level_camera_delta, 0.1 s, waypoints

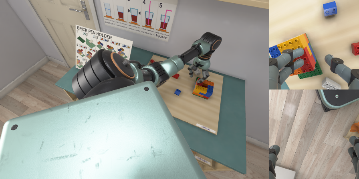R 295 844 -321, 0 100 0, 2 0 100, 126, tips 0 -75 146, 12 74 147, -12 74 147. L 373 588 491, 9 99 -11, -62 14 77, 39, tips 0 29 146, 12 -27 147, -12 -27 147. Base. Head 71 55. Camera 1498, 0 82 57, 100 0 0

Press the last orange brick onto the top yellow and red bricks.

R500500500500501500500i500500500m500500500 L388518574507551503499t500501500i500500500m500500500 B500500500 E499500
